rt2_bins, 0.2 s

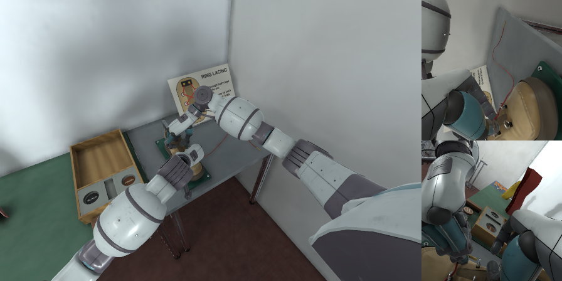R 675 -106 953, 0 24 -97, -18 95 24, 4, tips 24 40 133, 27 76 136, 9 54 93. L 620 -122 941, 71 21 -67, -33 94 -6, 0, tips 21 -48 153, 25 -67 155, 9 -56 78. Base. Head -23 45. Camera 122 -32 1536, 64 -28 -71, -40 -92 0

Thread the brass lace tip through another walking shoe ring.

0 130 132 126 129 132 127 245 128 128 128 128 128 128 128 128 128 129 130 126 121 144 133 255 128 128 128 128 128 128 128 128 128 128 128 128 128 128
